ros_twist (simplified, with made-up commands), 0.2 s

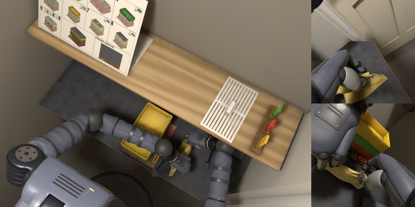R 504 -200 812, 0 6 -100, 4 100 6, 0, tips 16 44 121, 21 58 124, 4 58 124, -12 56 122, -28 58 110. L 370 -204 795, 0 3 -100, -4 100 3, 0, tips 15 -31 124, 21 -45 124, 4 -44 124, -12 -47 122, -28 -49 109. Base. Camera 160 -166 2115, 31 16 -94, 51 -86 3

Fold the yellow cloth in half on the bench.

right_twist: {linear: {x: 0.001, y: -0.067, z: -0.033}, angular: {x: -0.07, y: 0.00, z: -0.04}}
right_gripper: {position: 0.000}
right_thumb: {thumb_x: 0.000, thumb_y: 0.000, thumb_z: 0.000}
right_index: {index_x: 0.000, index_y: 0.000, index_z: 0.000}
right_middle: {middle_x: 0.000, middle_y: 0.000, middle_z: 0.000}
right_ring: {ring_x: 0.000, ring_y: 0.000, ring_z: 0.000}
right_little: {little_x: 0.000, little_y: 0.000, little_z: 0.000}
left_twist: {linear: {x: 0.000, y: -0.059, z: -0.031}, angular: {x: -0.06, y: 0.02, z: 0.00}}
left_gripper: {position: 0.000}
left_thumb: {thumb_x: 0.000, thumb_y: 0.000, thumb_z: 0.000}
left_index: {index_x: 0.000, index_y: 0.000, index_z: 0.000}
left_middle: {middle_x: 0.000, middle_y: 0.000, middle_z: 0.000}
left_ring: {ring_x: 0.000, ring_y: 0.000, ring_z: 0.000}
left_little: {little_x: 0.000, little_y: 0.000, little_z: 0.000}
cmd_vel: {linear: {x: 0.000, y: 0.000}, angular: {z: 0.00}}
